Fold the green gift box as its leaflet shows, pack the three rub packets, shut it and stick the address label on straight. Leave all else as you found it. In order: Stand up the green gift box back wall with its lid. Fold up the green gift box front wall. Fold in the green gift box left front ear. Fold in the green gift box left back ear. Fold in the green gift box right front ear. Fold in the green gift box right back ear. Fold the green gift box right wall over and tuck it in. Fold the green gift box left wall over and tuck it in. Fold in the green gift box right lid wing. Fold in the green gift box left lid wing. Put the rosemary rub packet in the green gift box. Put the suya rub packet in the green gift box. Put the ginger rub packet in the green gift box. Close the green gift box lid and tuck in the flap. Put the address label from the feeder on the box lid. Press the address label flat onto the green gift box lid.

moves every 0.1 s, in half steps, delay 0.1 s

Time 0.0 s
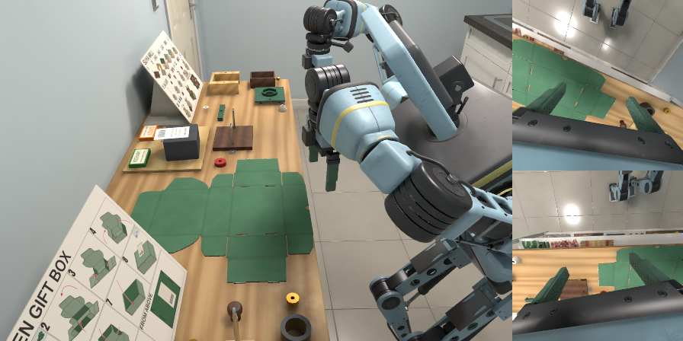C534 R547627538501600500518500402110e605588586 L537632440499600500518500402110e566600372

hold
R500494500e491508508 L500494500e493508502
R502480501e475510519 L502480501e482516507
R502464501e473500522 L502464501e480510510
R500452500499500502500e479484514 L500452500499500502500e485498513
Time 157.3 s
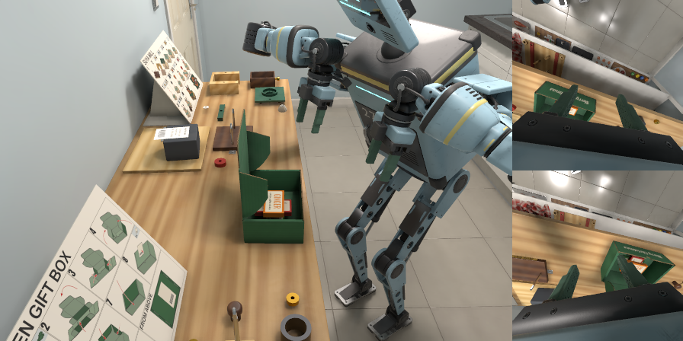C534 R536641514479597491544501410071e505595581 L571639453477597495518499402070e637615407

R505500471500492500500 L522500482500492500500 B496500480
R506498472500492500500 L522500482500492500500 B496500481
R504500475500494500500 L519500482501494498500 B496500483
R503500477499494502500 L517500485501494498500 B497500484
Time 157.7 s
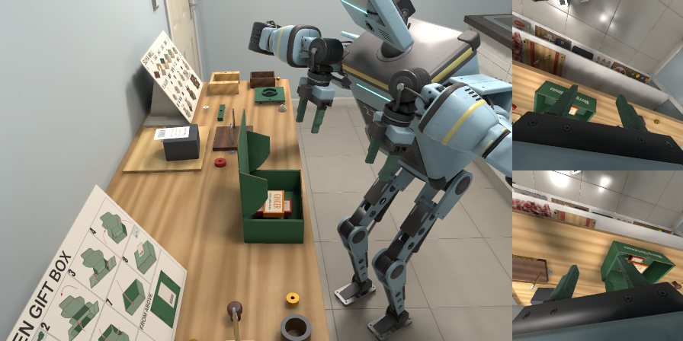C534 R536641514479597492543502410071e510595584 L571639453477597495517499402070e636615407

R503500480499494502500e507494485 L514500488500494500500 B497500486
R502500481500494500500 L511500489500494500500 B498500487
R502500484 L513500490500496500500 B498500489
R501500488500498500500 L509500492 B498500491
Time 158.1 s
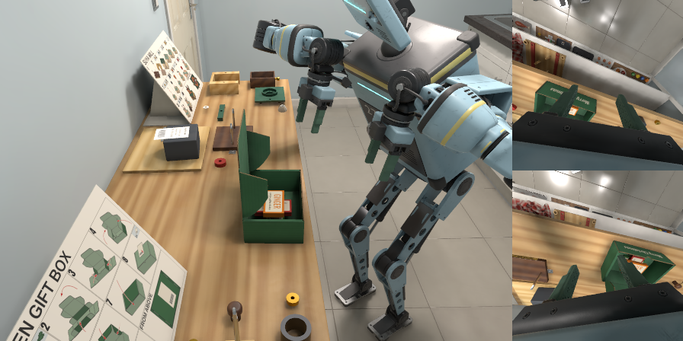C534 R536641514479597491544502410071e513595586 L571639453477597495517499402070e636616407

R502500491500498500500 L506500495500498500500 B499500494
R501500496500498500500 L505500496 B499500496
R500500497
hold
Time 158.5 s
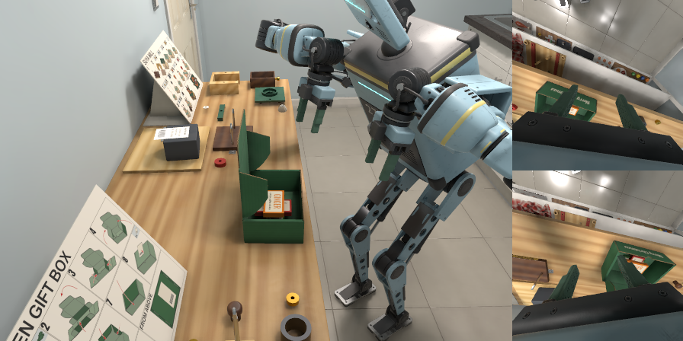C534 R536641514479597492543502410071e515595587 L571639453477597496517499401070e636616407

hold
hold
R482514497494512498539 L476486492496514502500
R466528494486524495500 L449472484490530503500
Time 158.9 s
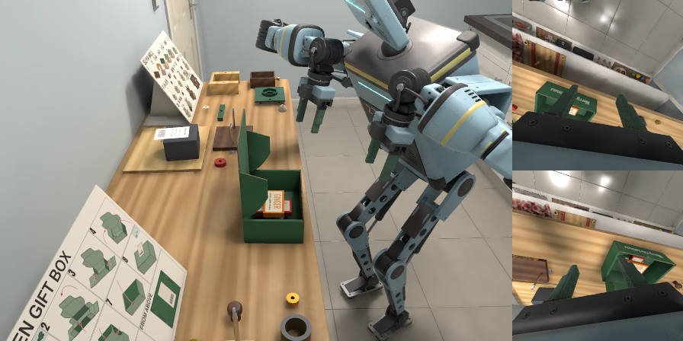C534 R536641514479597491542501409071e515595587 L571639453477597495515499401070e636616407

R458534495485528493500 L438468482489534501500
R458534495485526493500 L439468481489534501500
R462532493485526493500 L442468480489534504500
R462532493485528493500 L443468482489534504500e464488507
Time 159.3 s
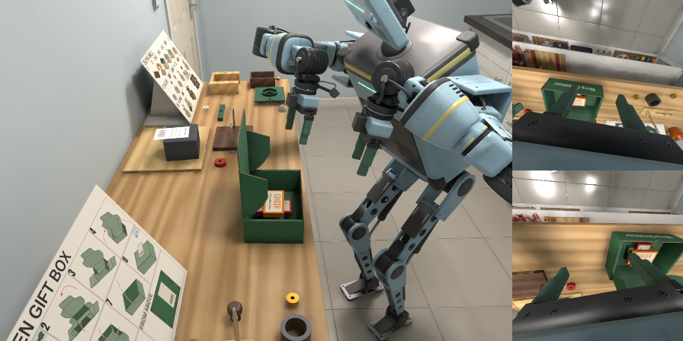C534 R527648513481597485522489403110e512601592 L558632449474596494490491401070e626615408

R461534492485528493500 L443468482489534504500e470476510
R459536494485526493500 L442468480489534504500e471472511
R466550494488522496500 L442466480489534504500e465478513
R475560496491516495500 L441468482490536503500e462484513
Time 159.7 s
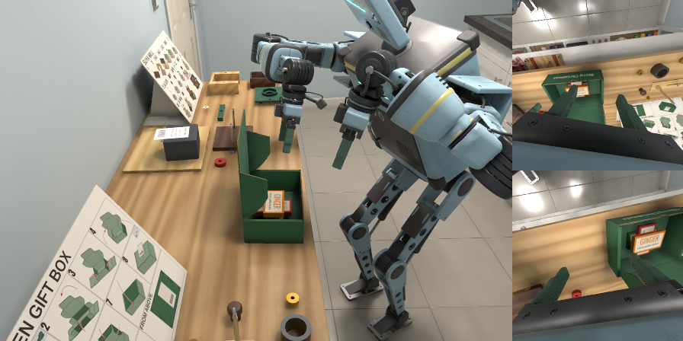C534 R519656511482596478501478403110e510608596 L545624444470595494465482408070e619611410

R488542499 L442470483490536503500
R496512499497502500500 L443466486489534504500
L445470490488534503500
L446472494489534504500
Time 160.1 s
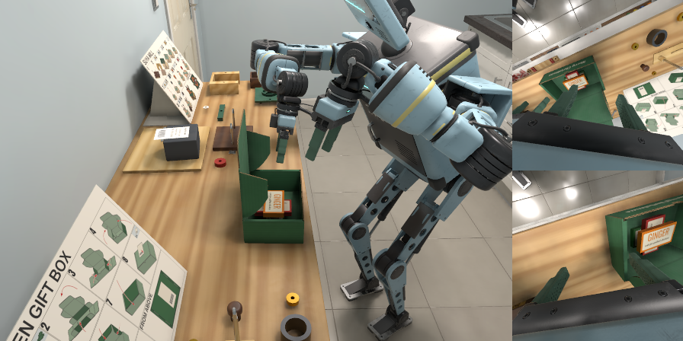C534 R517664511482595476495475403110e509613598 L532617441467594495442475422070e610607413

L449474501489534504500
L451476508489534504500
L452478516489534504500
L453480524489534504500
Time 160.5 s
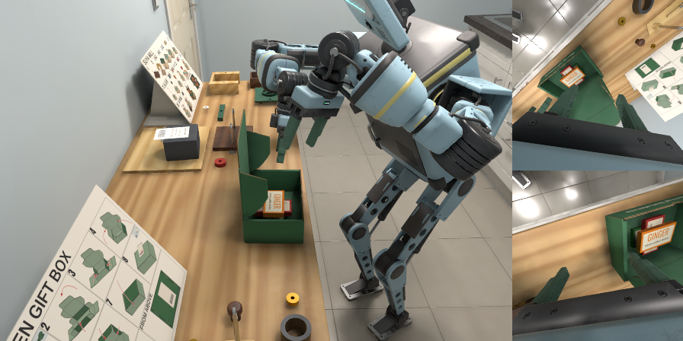C534 R517664511482595476496475403110e509613598 L521612442463593496425468442070e601605417

L457482533489534504500
L459486539489534504500e468482525
L462488546489534504500
L464488553489534504500
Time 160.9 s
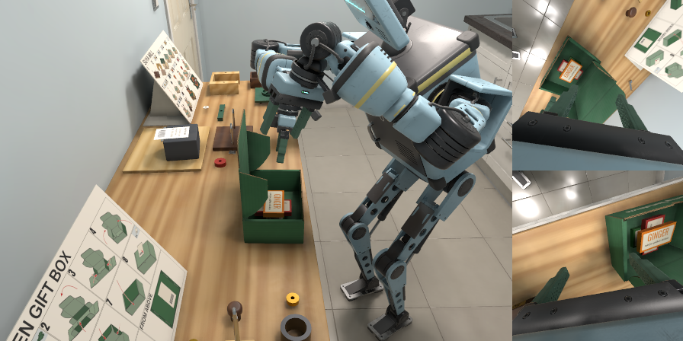C534 R517664511482595476496475403110e509613598 L512608449460592498414462467070e593601423

L466490557489534501500
L466490560489534501500
L466490560489534504500
L468492554492532504500
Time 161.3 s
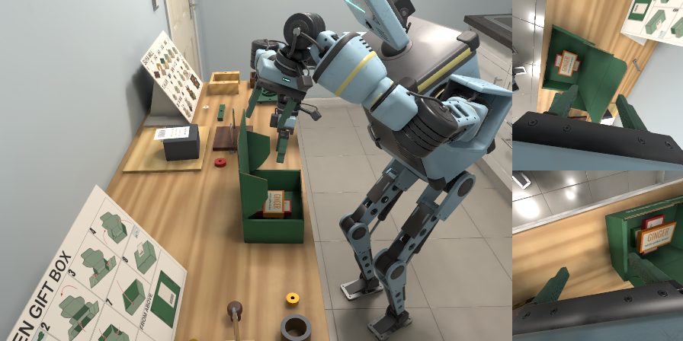C534 R517664511482595476496475403110e509613598 L504606462458591501409459494070e585599430

L480496532496520502500
hold
L500500500
hold
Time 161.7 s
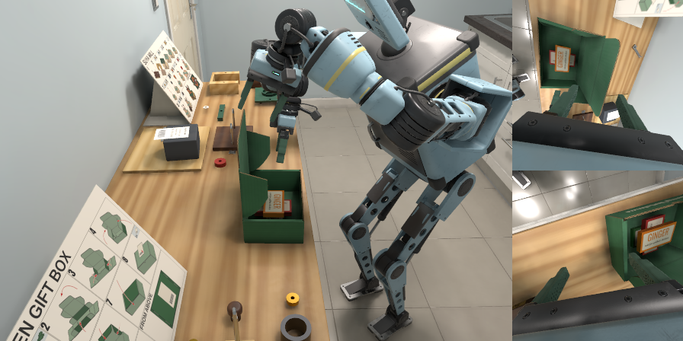C534 R517664511482595476496475403110e509613598 L500605468458590504410457506070e580598435

hold
L500500500
R500508500 L493516499
R500522500 L476546502e493516499
R499530502 L462568503498498499500
